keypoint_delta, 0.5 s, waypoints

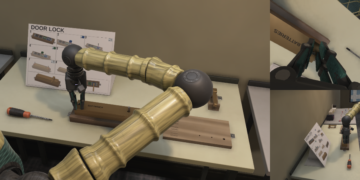R -200 825 951, 1 100 -1, -99 1 -14, 16. Base. Camera 910, 3 62 79, 100 -5 0

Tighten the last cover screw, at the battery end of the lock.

R500501500486499501518499500 B500500500
